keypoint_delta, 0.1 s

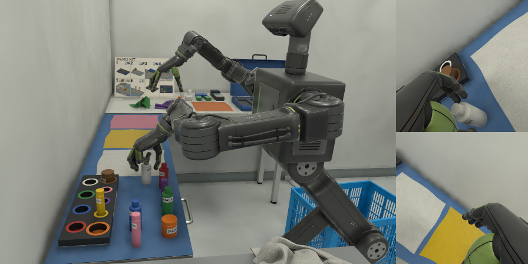R -115 262 1312, 0 100 0, -99 0 -17, 96, tips 15 -12 123, 21 106 124, 4 106 125, -13 107 122, -28 104 102. L -151 459 985, -1 100 0, 99 1 17, 48, tips 15 -15 124, 24 -78 126, 7 -78 125, -10 -40 66, -21 -39 60. Base. Camera 1321, 2 32 95, 100 -5 0

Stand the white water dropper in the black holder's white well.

R500500500 L500498500493500499508500501t500496500i500505500m500505500r500500499l500500500 B500500500
